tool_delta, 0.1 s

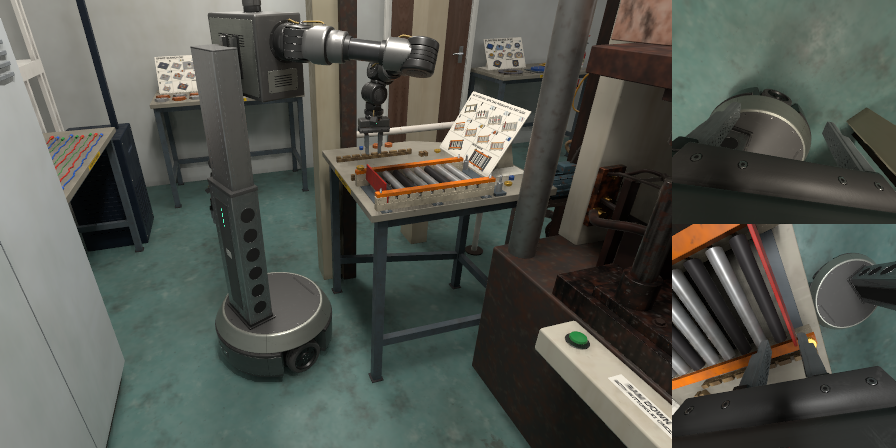R 129 522 1527, 0 100 -1, -99 0 -13, 36. L -585 987 1902, 0 100 0, 66 0 75, 110. Base. Camera 1549, -1 48 88, 100 2 0

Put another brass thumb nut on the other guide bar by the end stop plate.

R501501500500500500500 L500499500 B530499449
